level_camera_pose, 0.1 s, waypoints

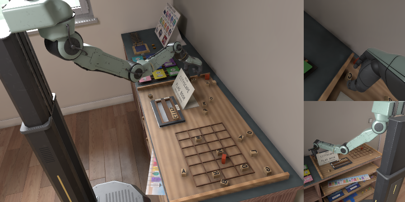R 170 899 1485, 0 100 0, 96 0 26, 30, tips 19 22 148, 19 90 149, 8 53 89, -13 49 80. Base. Camera 1802, -7 58 81, 99 12 0
R542725621500600500596500526030t500500500i500500500m500500500r500500500 B500500500

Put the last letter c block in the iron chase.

R542727621500600500597500525026t500504500i500496500
